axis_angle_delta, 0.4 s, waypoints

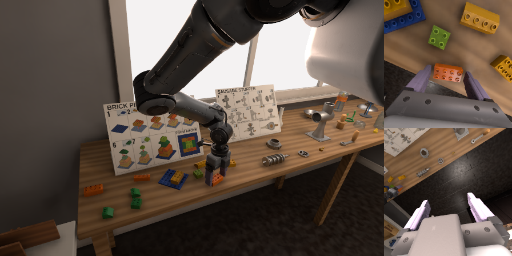R 428 -346 544, 0 0 -100, 0 -100 0, 94. L 352 200 23, 0 0 -100, 61 -79 0, 79. Base. Camera -302 386 595, 88 -10 -46, -9 -99 5

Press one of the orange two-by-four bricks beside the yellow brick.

right position: 0.0 0.0 0.0
left position: 0.1 0.1 -0.4; rotation: 0.04 -0.90 0.43 0.2; gripper: 3.9
base: 0.0 0.0 0.0
